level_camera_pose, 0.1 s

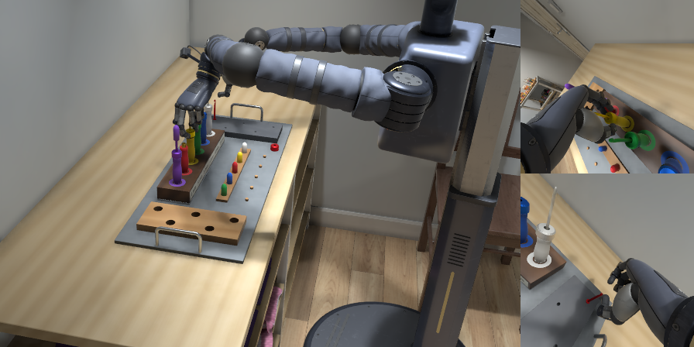R -110 752 1774, -12 99 -1, -99 -12 -6, 13, tips 18 27 106, 17 67 108, 6 43 74, -10 40 66, -22 39 60. L -149 712 1456, 4 100 -2, 60 -1 80, 24, tips 14 -27 124, 24 -67 125, 5 -66 125, -10 -42 60, -22 -41 54. Base. Camera 854, 2 50 87, 100 -5 0
R472688694488599499401488494013t500500500i500500500m500500500r500500500l500500500 L463678614504600498560499580024t500500500i500500500m500500500r500500500l500500500 B500500500

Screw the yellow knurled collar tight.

R473688694488599499401488494013 L463678614504600500516500599025t500501500r500500502l501500501
